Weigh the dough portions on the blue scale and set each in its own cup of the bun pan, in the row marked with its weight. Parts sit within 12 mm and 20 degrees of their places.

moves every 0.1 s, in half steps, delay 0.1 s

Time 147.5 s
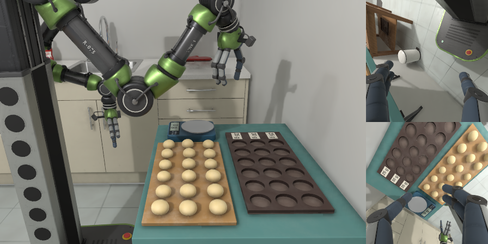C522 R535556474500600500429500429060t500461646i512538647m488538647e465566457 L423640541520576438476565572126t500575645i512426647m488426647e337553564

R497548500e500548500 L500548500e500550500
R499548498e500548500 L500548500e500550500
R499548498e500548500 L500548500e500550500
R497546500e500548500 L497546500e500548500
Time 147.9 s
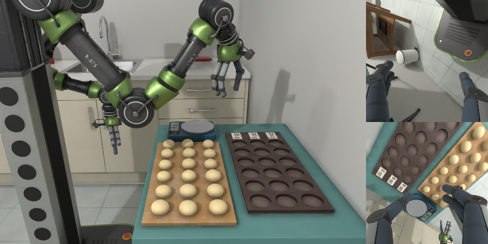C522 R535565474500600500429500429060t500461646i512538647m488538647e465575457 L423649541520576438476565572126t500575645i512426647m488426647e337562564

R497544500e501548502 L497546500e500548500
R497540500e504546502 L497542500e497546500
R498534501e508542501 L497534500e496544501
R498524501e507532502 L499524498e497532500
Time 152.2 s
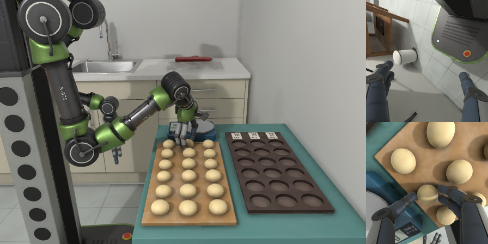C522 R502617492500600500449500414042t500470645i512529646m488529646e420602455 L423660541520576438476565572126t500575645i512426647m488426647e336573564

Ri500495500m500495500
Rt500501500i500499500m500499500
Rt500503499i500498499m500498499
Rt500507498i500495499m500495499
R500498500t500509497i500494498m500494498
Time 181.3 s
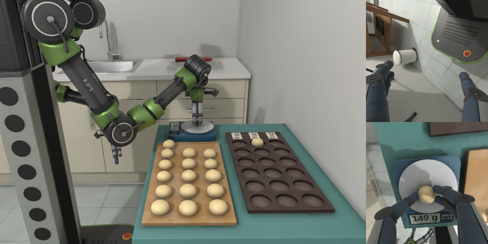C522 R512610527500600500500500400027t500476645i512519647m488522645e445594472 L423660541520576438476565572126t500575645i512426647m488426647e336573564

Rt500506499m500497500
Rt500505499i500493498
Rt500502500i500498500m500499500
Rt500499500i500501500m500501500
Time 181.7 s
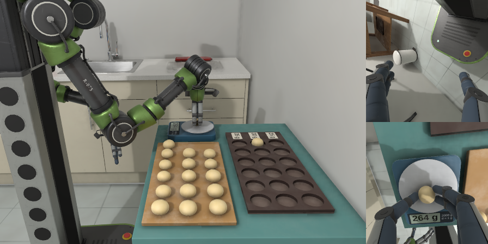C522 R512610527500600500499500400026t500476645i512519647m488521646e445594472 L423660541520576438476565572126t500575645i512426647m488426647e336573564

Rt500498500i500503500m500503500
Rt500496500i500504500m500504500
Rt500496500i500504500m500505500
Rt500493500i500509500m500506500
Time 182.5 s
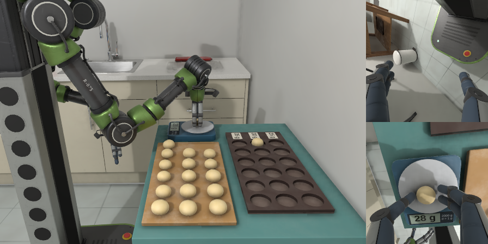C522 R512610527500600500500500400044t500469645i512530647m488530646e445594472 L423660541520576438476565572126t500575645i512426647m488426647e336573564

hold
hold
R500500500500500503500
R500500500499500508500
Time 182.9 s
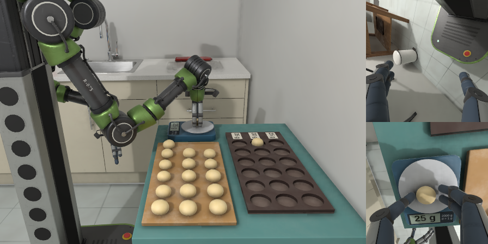C522 R512610527499600500500500400045t500468645i512531647m488531647e445594472 L423660541520576438476565572126t500575645i512426647m488426647e336573564

R500498500500500516500
R503498500501500523500
R501498502500500528500
R501500502500500534500
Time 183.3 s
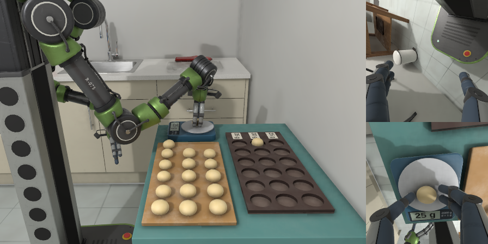C522 R512610527486599500500500400045t500468645i512531647m488531647e450591473 L423660541520576438476565572126t500575645i512426647m488426647e336573564

R501500502501500536500
R503498500501500536500
R501498502501500533500
R500498500500502528500
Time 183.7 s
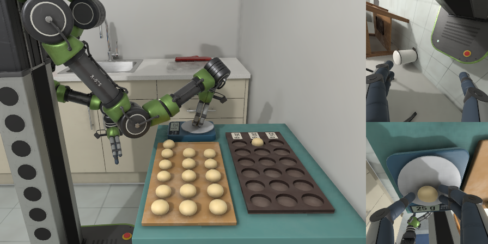C522 R512610528465594500500500400045t500468645i512531647m488531647e458587475 L423660542520576438476565572126t500575645i512426647m488426647e336573564

R500504500500502518500
R500506500501500510500
R497506500
hold
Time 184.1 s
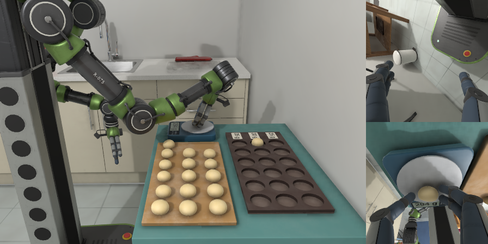C522 R512611528456590500499500400046t500468645i512531646m488531647e461585476 L423660541520576438476565572126t500575645i512426647m488426647e336573564

hold
Rt500504500i500496500m500495500
R499502498i500495500
Rt500505500m500495500
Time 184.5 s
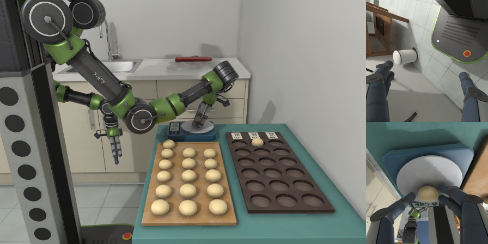C522 R512611528456590500499499400041t500471645i512530646m488528647e461585476 L423660541520576438476565572126t500575645i512426647m488426647e336573564

Rt500504500m500495500
Rt500504500i500495500m500495500
Rt500504500m500495500
Rt500499500m500500499
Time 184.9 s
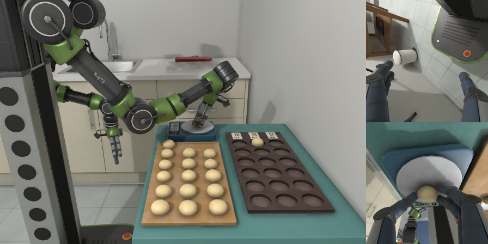C522 R512611528456590500499500400034t500474645i512527646m488524647e461585476 L423660541520576438476565572126t500575645i512426647m488426647e336573564

Rt500499500i500496500
R497498500501500494500i500496500
R497494500501500489500i500496500
R494486499500500482500i500496500m500501500
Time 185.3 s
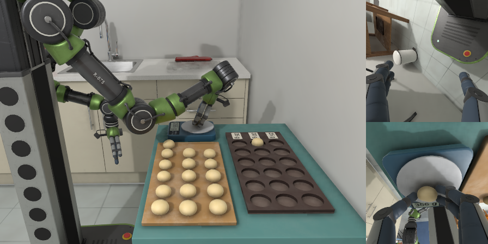C522 R512610528459591500499500400034t500473645i512524646m488524646e460585476 L423660541520576438476565572126t500575645i512426647m488426647e336573564

R494478499501500473500t500503499i500499500m500499500
R493474498501500463500t500507498i500497499m500496499
R493474498499500459500t500505499i500499499m500498500
R495480497500500456500i500498499m500498500
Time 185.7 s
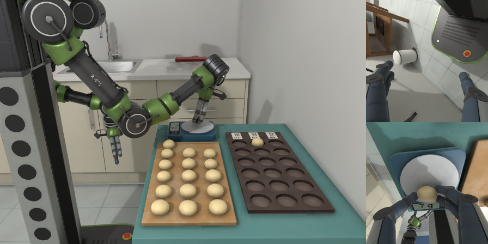C522 R512607528478598500499500400032t500475645i512524647m488524646e455589475 L423660542520576438476565572126t500575645i512426647m488426647e336573564

R493488498498500454500i500496499m500497500
R495494497498500454500t500504499i500495499m500496499
R493498498498500454500
R495498497500500456500t500505499i500495499m500496499
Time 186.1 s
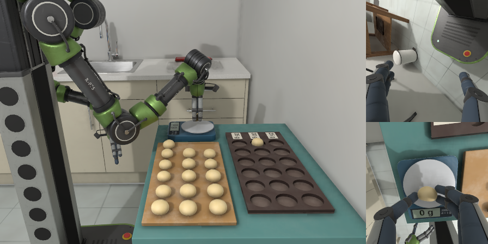C522 R512605528503600500499500400031t500475645i512524646m488523646e447593473 L423660542520576438476565572126t500575645i512426647m488426647e336573564

R493498498501500455500
R493498498500500453500
R493500498500500453500t500505499
R495502497498500454500
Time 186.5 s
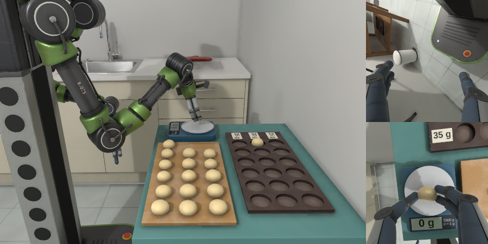C522 R512605528532595500499500400030t500476645i512523646m488523646e436598469 L423660541520576438476565572126t500575645i512426647m488426647e336573564

R495502497498500454500
R496502498498498454500
R494502499498498454500
R496502498501500455500
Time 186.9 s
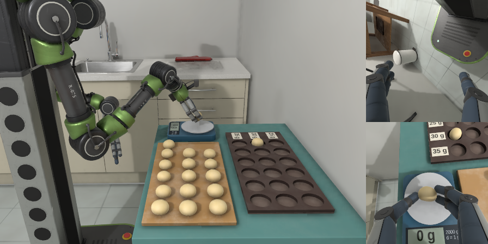C522 R512605527557582499499500400029t500476645i512523646m488523646e423601463 L423660541520576438476565572126t500575645i512426647m488426647e336573564

R495504497501500455500
R495504497501500455500
R496504498498500454500
R499508498498500454500
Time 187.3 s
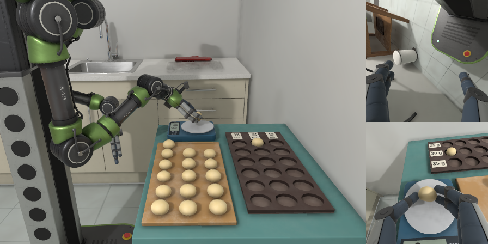C522 R511605527580560499499500400029t500477645i512523646m488523646e410602452 L423660541520576438476565572126t500575645i512426647m488426647e336573564

R499512498500500453500i500495499m500496499
R499518498500500453500m500495499
R499522498501500455500
R499522498499500459500i500496499m500496499
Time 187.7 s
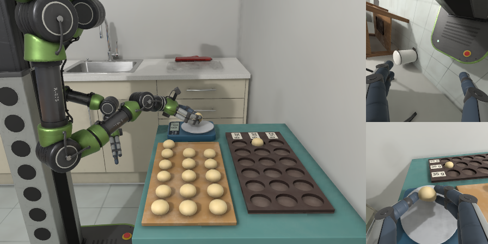C522 R512608527594534498498500400028t500476645i512522646m488522646e405602444 L423660541520576438476565572126t500575645i512426647m488426647e336573564

R497520500499498464500
R498514501500498472500
R500510500501498479500
R500506500500500487500
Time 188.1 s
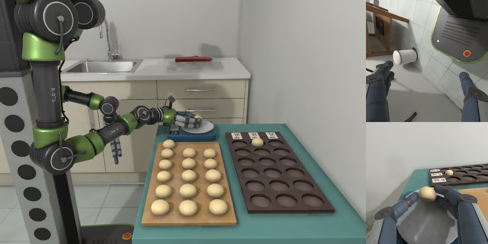C522 R512610527599515499499500400028t500477645i512522646m488522646e403601442 L423660541520576438476565572126t500575645i512426647m488426647e336573564

R500504500499500493500
hold
hold
hold
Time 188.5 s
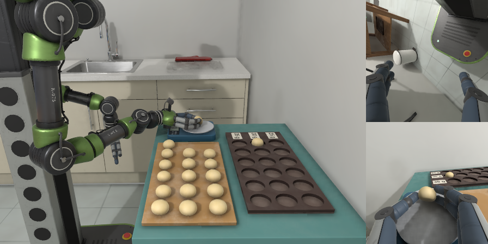C522 R512611527599512499499500400028t500477645i512522646m488522646e403601442 L423660541520576438476565572126t500575645i512426647m488426647e336573564

hold
R499500498
Rt500502500i500498500m500498500
Rt500499500i500500501m500500501
Rt500498500i500502500m500502500
Rt500497500i500503500m500503500
Rt500496500i500504499m500504499
Rt500492500i500509500m500508500
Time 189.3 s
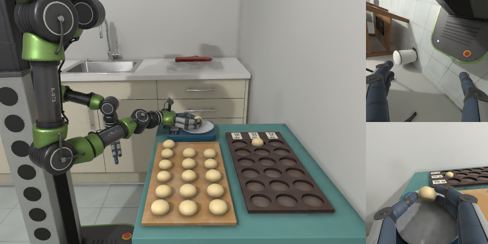C522 R512611527599512499499500400032t500474645i512523647m488523646e403601442 L423660541520576438476565572126t500575645i512426647m488426647e336573564

Rt500490500i500511500m500511500
hold
Ri500506500
Rm500503500
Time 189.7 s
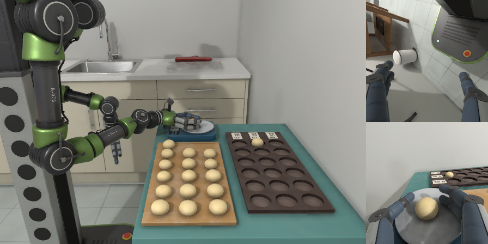C522 R512611527599512499499500400052t500464645i512534646m488534646e403601442 L423660541520576438476565572126t500575645i512426647m488426647e336573564

Rt500499500
hold
hold
R500498500500500503500
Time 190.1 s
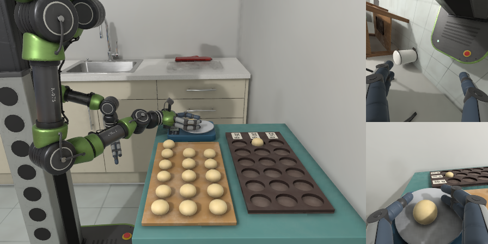C522 R512611527599512499499500400055t500463645i512536646m488535646e403601442 L423660541520576438476565572126t500575645i512426647m488426647e336573564

R502494499499500506500
R502488499501500510500
R502480499502500514500
R502472499501500523500
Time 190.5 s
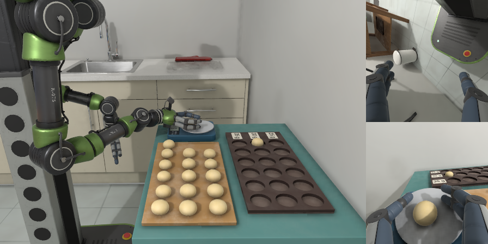C522 R512610527599517499499500400055t500463645i512536646m488536646e403601442 L423660541520576438476565572126t500575645i512426647m488426647e336573564

R500468500500500531500
R497470500501500538500
R496474501502500543500
R497480500502500546500
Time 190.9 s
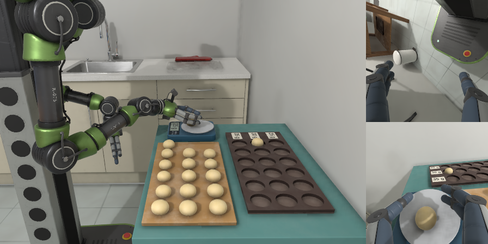C522 R512605526593536499499500400055t500463645i512536646m488536646e405602446 L423660541520576438476565572126t500575645i512426647m488426647e336573564

R497484500500500547500
R497490500500500547500
R499494498499500545500
R499496498500500544500
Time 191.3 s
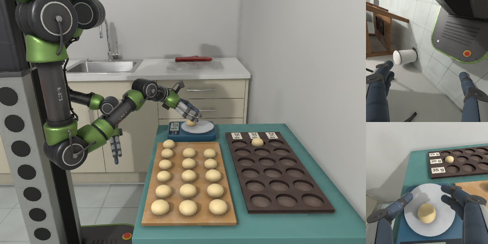C522 R511603527581558499499500400055t500463645i512536646m488536646e410602451 L423660541520576438476565572126t500575645i512426647m488426647e336573564

R499496498502500546500
R499496498502500546500
R502496499500500547500
R502496499500500547500
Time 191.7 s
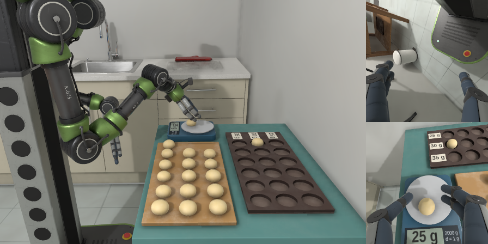C522 R510603527559581500499500400055t500463645i512536646m488536646e422601462 L423660541520576438476565572126t500575645i512426647m488426647e336573564

R502498499500500547500
R500498497499500545500
R500498497500500544500
R499498498500500544500
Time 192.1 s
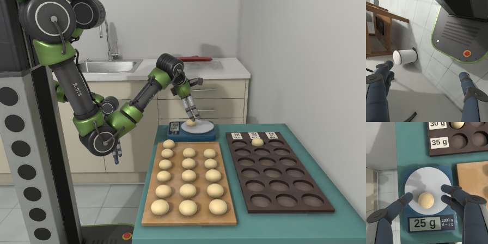C522 R510603526533594500500500400055t500463645i512536646m488536646e434598469 L423660542520576438476565572126t500575645i512426647m488426647e336573564

R500498497500500544500
R502498499501500538500
R502498499500502531500
R499500498499502521500
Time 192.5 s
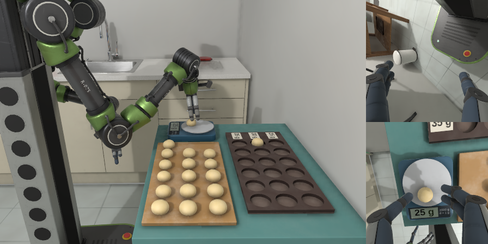C522 R509603526508600500500500400055t500463645i512536646m488536646e444594472 L423660542520576438476565572126t500575645i512426647m488426647e336573564

R497500500500500513500
hold
R499498498
hold
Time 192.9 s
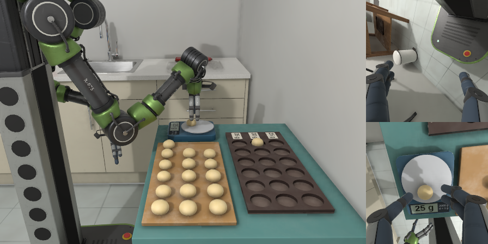C522 R509603526500600500499500400055t500463645i512536646m488536646e446594473 L423660541520576438476565572126t500575645i512426647m488426647e336573564

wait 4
R499500498
hold
hold
R493506504t500505500i500495500m500495500
R487512506
R484522508
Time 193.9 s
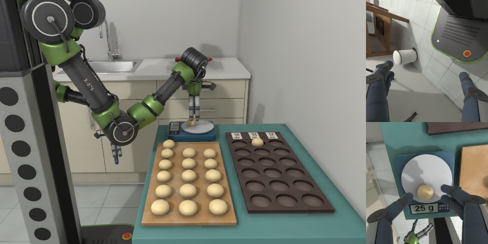C522 R508604527500600500499500400049t500466645i512533646m488533646e445594472 L423660541520576438476565572126t500575645i512426647m488426647e336573564

R485528507t500504500i500495500m500496500
R490530503i500498500m500498500
R494528499i500497500m500498500
R499520498t500503500m500498500
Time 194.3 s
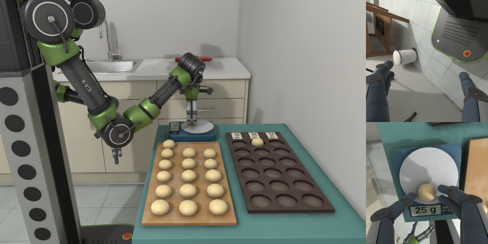C522 R507609528500600500499500400043t500470645i512529646m488530646e442595471 L423660542520576438476565572126t500575645i512426647m488426647e336573564

R499514498t500501500
Rt500503500i500498500m500498500
Rt500499500i500500501m500500501
Ri500501500
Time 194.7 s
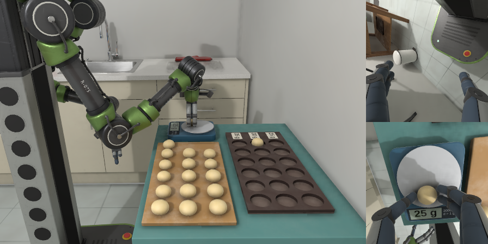C522 R507611528500600500499500400039t500472645i512528646m488528646e441596471 L423660541520576438476565572126t500575645i512426647m488426647e336573564

Ri500501500
hold
Rt500504501i500495500m500495500
Rt500504500m500494499
Rt500505500i500495500m500494499
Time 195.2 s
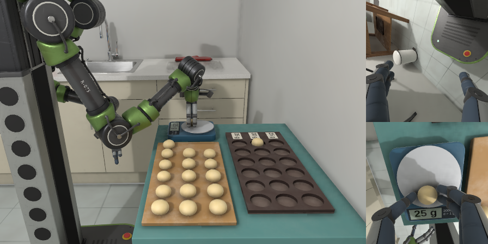C522 R507611528500600500499500400036t500473646i512526647m488526647e441596471 L423660541520576438476565572126t500575645i512426647m488426647e336573564

Rt500501500i500495500m500499500
Ri500495500m500499500
Rt500502499i500499499m500498499
Rt500506499i500498499m500495499
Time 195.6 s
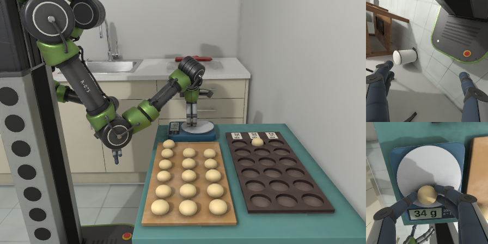C522 R507611528500600500499500400034t500473646i512523647m488525647e441596471 L423660541520576438476565572126t500575645i512426647m488426647e336573564

Rt500508498i500497499m500495499
R499498498i500496499
R503488497500502500500i500495499m500494499
R512476493500504500500i500494498
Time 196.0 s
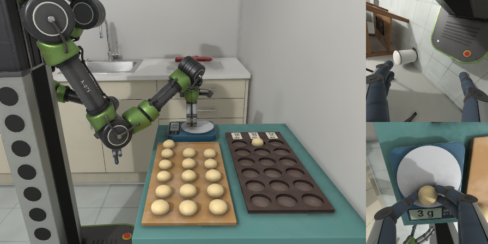C522 R507611528500600500499500400031t500475645i512523647m488525647e442596471 L423660541520576438476565572126t500575645i512426647m488426647e336573564

R538468484500510500500
R568468472500516500500t500506498
R595478460500524500500i500495499
R609488453500528500500t500507498m500494498
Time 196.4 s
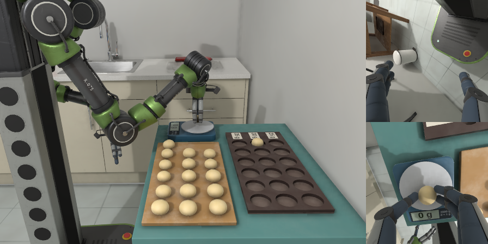C522 R518606524500600500490500401030t500476645i512522646m488524647e449592472 L423660542520576438476565572126t500575645i512426647m488426647e336573564

R615496451500530500500
R618498451500530497500i500494499m500493498
R618498451500530497500t500507498
R618498451499530498500t500508498
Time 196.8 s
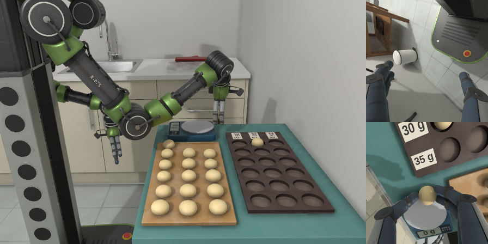C522 R539605515499600500471500404028t500476645i512521646m488523646e461586471 L423660541520576438476565572126t500575645i512426647m488426647e336573564

R617498450499530498500
R615498451500530497500i500494498
R612498453500530497500
R606498456500528497500
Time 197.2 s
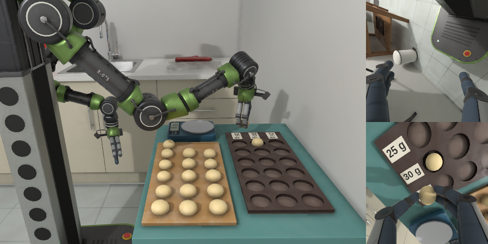C522 R561605506499600500453500412027t500477645i512521646m488523646e474577470 L423660541520576438476565572126t500575645i512426647m488426647e336573564

R596502459500526497500
R587510464500522497500
R574522470499518498500
R559534477499514498500
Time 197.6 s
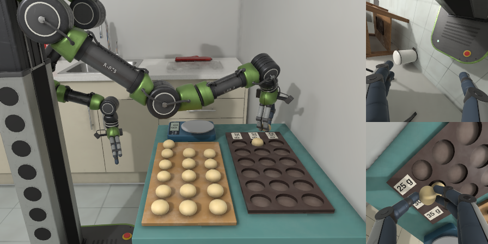C522 R578607499499600500441500419027t500477645i512521646m488522646e484566468 L423660541520576438476565572126t500575645i512426647m488426647e336573564

R538546484500510497500
R522550489500508497500
R511542494
R503528497
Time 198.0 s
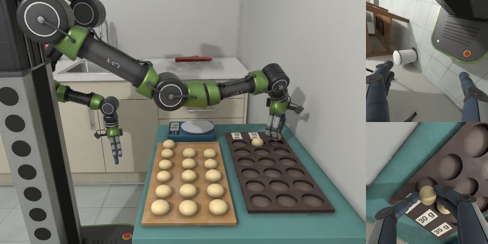C522 R584616497500600500436500423027t500478645i512521646m488522646e488562467 L423660541520576438476565572126t500575645i512426647m488426647e336573564

R500514500
hold
hold
hold
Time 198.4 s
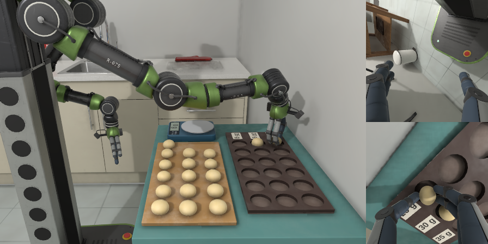C522 R584618497500600500436500423027t500478645i512520646m488522646e488562467 L423660541520576438476565572126t500575645i512426647m488426647e336573564

hold
hold
hold
R497496500
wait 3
Rt500505499i500495499m500495499
R497496500t500502500i500498500m500498500
R497494500t500499500i500501500m500501500
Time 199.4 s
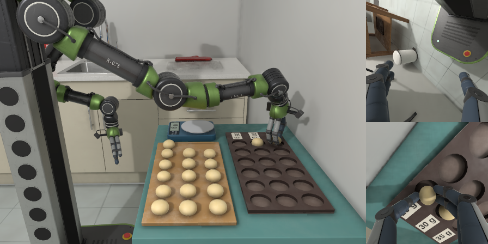C522 R584618497500600500436500423027t500477645i512521646m488522646e488562467 L423660541520576438476565572126t500575645i512426647m488426647e336573564

R497492500t500498500i500502500m500502500
R497482500t500497500i500504500m500504500
R494470499t500496500i500504500m500504500
R486456499t500488500i500513500m500512500
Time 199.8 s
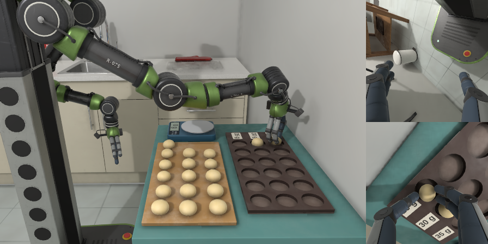C522 R584615497500600500436500423034t500474645i512524646m488526647e487562467 L423660541520576438476565572126t500575645i512426647m488426647e336573564

R475450498t500488500i500513500m500511500
R461454496m500509500
R448464497
R436476496
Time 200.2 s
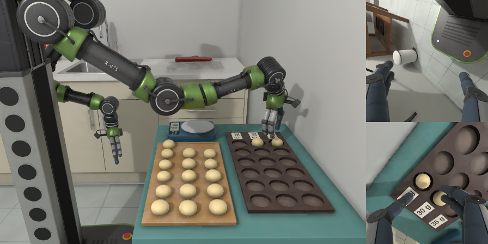C522 R578607497501600500436500423056t500463645i512536646m488536647e483568467 L423660541520576438476565572126t500575645i512426647m488426647e336573564

R429484496
R422492494i500501500m500501500
R417496494
R410498495
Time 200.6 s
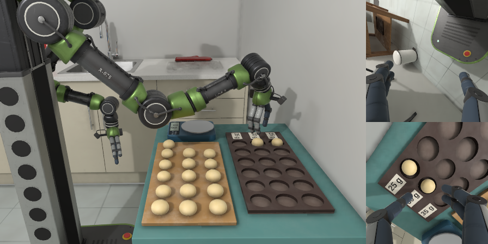C522 R564605496501600500436500423058t500462645i512537646m488537647e473579466 L423660541520576438476565572126t500575645i512426647m488426647e336573564

R405500496
R400500495
R394500495
R388500494
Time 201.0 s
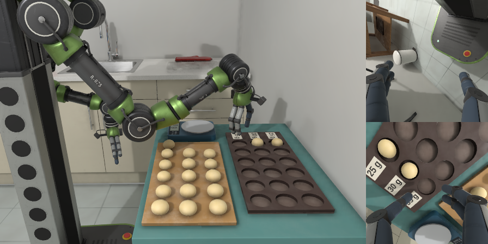C522 R549605495501600500436500423058t500462645i512537646m488537647e463586465 L423660541520576438476565572126t500575645i512426647m488426647e336573564

R383500494
R379498492
R374498493
R371500493
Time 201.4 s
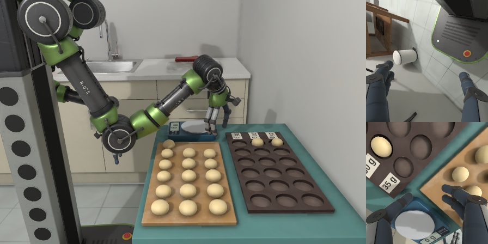C522 R524605494501600500436501423058t500462645i512537646m488537647e443596462 L423660541520576438476565572126t500575645i512426647m488426647e336573564

R371500493
R373500494
R376500494
R386504494
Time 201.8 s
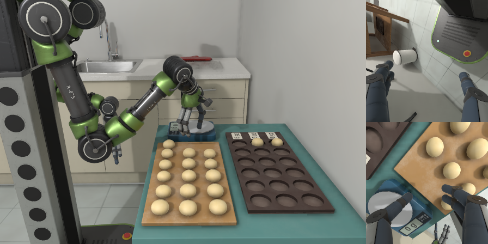C522 R504605493501600500436501423058t500462645i512537646m488537647e429601459 L423660541520576438476565572126t500575645i512426647m488426647e336573564

R401508494
R425512495
R451514497
R475514498
